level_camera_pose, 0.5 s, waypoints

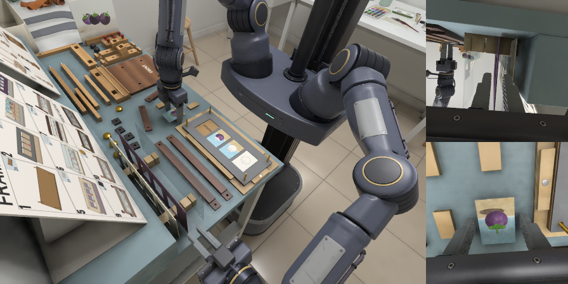R -99 615 643, 0 100 0, 66 0 -75, 62. L 3 563 192, -64 26 72, -74 3 -67, 16. Base. Camera 634, 5 77 64, 100 -7 0
R475654411500600500566500425062 L501641298436526572426503433016 B500500500

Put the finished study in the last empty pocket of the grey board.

R475654411500600500565500424044
